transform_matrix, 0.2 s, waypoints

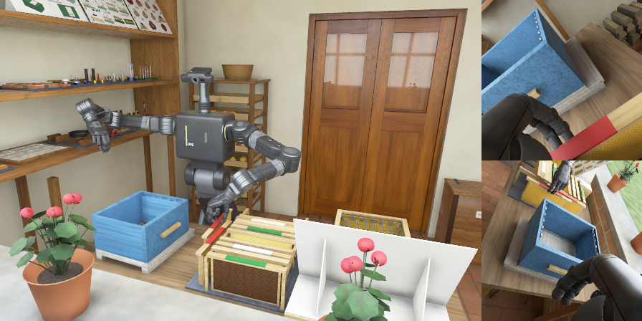R 358 -362 372, 0 0 -100, 34 94 0, 28, tips 15 25 124, 23 67 126, 7 68 125, -10 40 66, -21 39 59. L 428 292 151, 0 -3 -100, -7 100 -3, 16, tips 15 -30 124, 25 -61 125, 5 -61 125, -10 -40 58, -21 -40 53. Base. Camera 1606 874 785, -89 -37 -27, -38 92 1
right matrix: -0.940 0.340 0.001 0.358 0.340 0.940 0.000 -0.362 0.000 0.000 -1.000 0.372; gripper: 0.028; thumb: 0.015 0.025 0.124; index: 0.023 0.067 0.126; middle: 0.007 0.068 0.125; ring: -0.010 0.040 0.066; little: -0.021 0.039 0.059
left matrix: -0.998 -0.065 0.002 0.428 -0.065 0.997 -0.035 0.292 0.001 -0.035 -0.999 0.151; gripper: 0.016; thumb: 0.015 -0.030 0.124; index: 0.025 -0.061 0.125; middle: 0.005 -0.061 0.125; ring: -0.010 -0.040 0.058; little: -0.021 -0.040 0.053
base: 0.000 0.000 0.000

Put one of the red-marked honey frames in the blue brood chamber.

right matrix: -0.940 0.340 0.000 0.358 0.340 0.940 0.000 -0.362 0.000 0.000 -1.000 0.371; gripper: 0.027; little: -0.022 0.040 0.059
left matrix: -0.998 -0.065 0.002 0.428 -0.065 0.997 -0.035 0.292 0.000 -0.035 -0.999 0.167; gripper: 0.001; thumb: 0.018 -0.058 0.113; index: 0.022 -0.046 0.120; middle: 0.005 -0.049 0.119; ring: -0.010 -0.041 0.056; little: -0.021 -0.041 0.052
